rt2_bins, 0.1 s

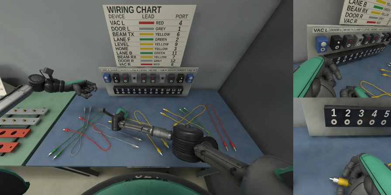R 484 214 -2, 23 49 -84, 91 -40 1, 11, tips 17 29 106, 18 66 107, 6 43 74, -10 40 66, -21 39 60. L 482 290 216, -22 -73 -65, -97 24 5, 11, tips 17 -28 106, 17 -66 108, 6 -43 74, -10 -40 66, -22 -39 60. Base. Head 0 45. Camera 89 0 595, 70 0 -72, 0 -100 0

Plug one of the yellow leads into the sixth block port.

0 128 128 128 128 128 128 225 128 128 128 128 128 128 128 128 128 128 128 128 128 128 128 128 128 128 128 128 128 225 128 128 128 128 128 128 128 128 128 128 128 128 128 128 128 128 128 128 128 128
